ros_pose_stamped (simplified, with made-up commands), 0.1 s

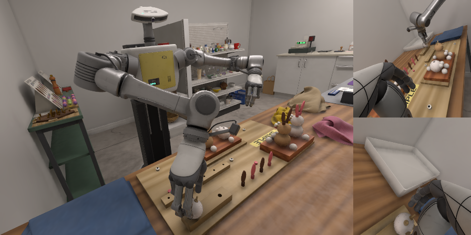R 778 -280 86, 0 0 -100, 43 -90 0, 58, tips 13 14 134, 26 88 135, 7 88 136, -11 44 71. L 532 274 145, 1 -26 -97, -71 68 -19, 64, tips 12 -11 134, 25 -91 135, 7 -91 135, -11 -43 71. Base. Camera 1024 -452 441, -79 47 -39, 55 83 -9
right_pose: {position: {x: 0.7783, y: -0.2801, z: 0.0864}, orientation: {x: 0.976, y: 0.220, z: 0.001, w: 0.001}}
right_gripper: {position: 0.0580}
right_thumb: {thumb_x: 0.0125, thumb_y: 0.0137, thumb_z: 0.1342}
right_index: {index_x: 0.0261, index_y: 0.0880, index_z: 0.1354}
right_middle: {middle_x: 0.0070, middle_y: 0.0877, middle_z: 0.1357}
right_ring: {ring_x: -0.0106, ring_y: 0.0436, ring_z: 0.0711}
left_pose: {position: {x: 0.5319, y: 0.2744, z: 0.1449}, orientation: {x: 0.383, y: -0.914, z: 0.121, w: 0.047}}
left_gripper: {position: 0.0639}
left_thumb: {thumb_x: 0.0120, thumb_y: -0.0105, thumb_z: 0.1344}
left_index: {index_x: 0.0253, index_y: -0.0905, index_z: 0.1355}
left_middle: {middle_x: 0.0067, middle_y: -0.0907, middle_z: 0.1355}
left_ring: {ring_x: -0.0106, ring_y: -0.0433, ring_z: 0.0710}
base: {forward: 0.0000, left: 0.0000, turn_left: 0.000}

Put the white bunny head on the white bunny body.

right_pose: {position: {x: 0.7786, y: -0.2804, z: 0.0691}, orientation: {x: 0.976, y: 0.220, z: 0.001, w: 0.001}}
right_gripper: {position: 0.0569}
right_thumb: {thumb_x: 0.0126, thumb_y: 0.0147, thumb_z: 0.1342}
right_index: {index_x: 0.0256, index_y: 0.0870, index_z: 0.1355}
right_middle: {middle_x: 0.0070, middle_y: 0.0867, middle_z: 0.1357}
right_ring: {ring_x: -0.0106, ring_y: 0.0440, ring_z: 0.0712}
left_pose: {position: {x: 0.5319, y: 0.2742, z: 0.1450}, orientation: {x: 0.383, y: -0.914, z: 0.121, w: 0.047}}
left_gripper: {position: 0.0637}
left_thumb: {thumb_x: 0.0118, thumb_y: -0.0105, thumb_z: 0.1344}
left_index: {index_x: 0.0253, index_y: -0.0907, index_z: 0.1355}
left_middle: {middle_x: 0.0067, middle_y: -0.0909, middle_z: 0.1355}
left_ring: {ring_x: -0.0106, ring_y: -0.0433, ring_z: 0.0708}
base: {forward: -0.0001, left: 0.0000, turn_left: 0.000}
